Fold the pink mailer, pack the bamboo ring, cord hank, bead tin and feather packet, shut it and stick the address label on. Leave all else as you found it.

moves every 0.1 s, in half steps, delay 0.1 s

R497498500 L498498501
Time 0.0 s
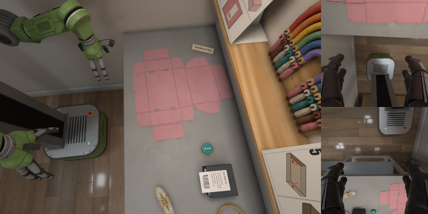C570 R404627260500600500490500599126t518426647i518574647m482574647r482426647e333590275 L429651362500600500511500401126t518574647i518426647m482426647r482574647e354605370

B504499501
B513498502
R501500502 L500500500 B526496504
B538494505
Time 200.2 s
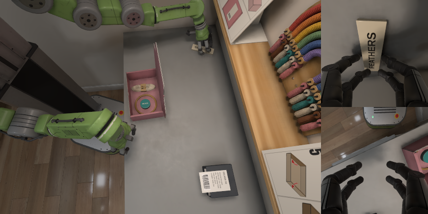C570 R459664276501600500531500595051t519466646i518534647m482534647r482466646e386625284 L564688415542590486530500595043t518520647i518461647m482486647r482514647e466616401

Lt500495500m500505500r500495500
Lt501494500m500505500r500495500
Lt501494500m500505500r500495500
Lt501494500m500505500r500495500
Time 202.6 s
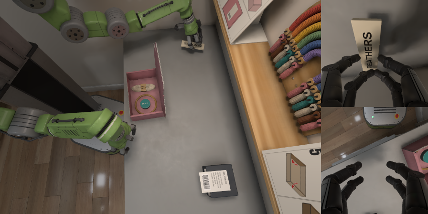C570 R459664276501600500531500595051t519466646i518534647m482534647r482466646e385625284 L542676415544589491521499598035t519513647i518463646m482494646r482505646e442630395

L384476502498486501500t500488495i501520497m500516492r500484492
L384476502498486501500t500486494i501522496m500518491r500482491
L384476502500486503500i501522496r500483491
L389476503500488503500i501521495
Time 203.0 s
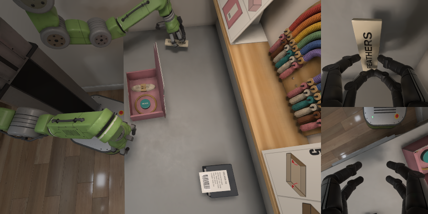C570 R459664276501600500531500595051t519466646i518534647m482534647r482466646e386625284 L518671416545589496511500599034t518513646i518463646m482495645r482505646e421635390

L410480503498490501500t500487494i501521496
L438486501498494501500
L469494500
L489498499
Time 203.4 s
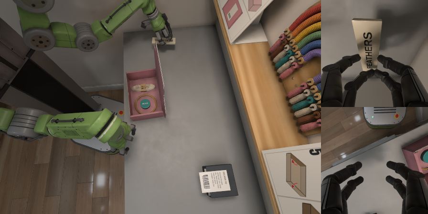C570 R459664276501600500531500595051t519466646i518534647m482534647r482466646e386625284 L504668416545589498506500600034t518513646i518463646m482495645r482505646e411635386

Lt500489496i501518497m500515493r500485493
Lt500493497i501512498m500509496r500491496
Lt500495498i501509499m500507497r500493497
R497498497 L500498497i501509499 B499500501
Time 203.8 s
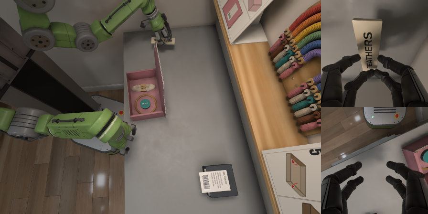C570 R459664276501600500531500595051t519466646i518534647m482534647r482466646e386625284 L504668416544590497506500600035t518514647i518463646m482494646r482506646e411635386

R499500496500502500500 L506498495t500494498i501509499 B499499503
R499500496 L509498492500502500500i501509499 B498498505
R499498493500502500500 L514498488 B496497506
R501498489500504500500 L518498484500504500500 B495496508
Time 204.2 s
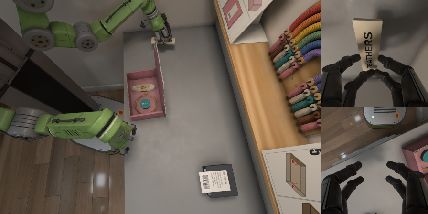C570 R459665276500600500531500595051t519466646i518534647m482534647r482466646e386624283 L505669416544590497506500600035t518514647i518463647m482494646r482506646e411635386

R501498489 L523498483500504500500 B494496511
R502500487500506500500 L527496479500506500500 B493495513
R504500486500506500500 L532498475500506500500 B492495514
R504498486500506500500 L533498474500506497500 B492494515
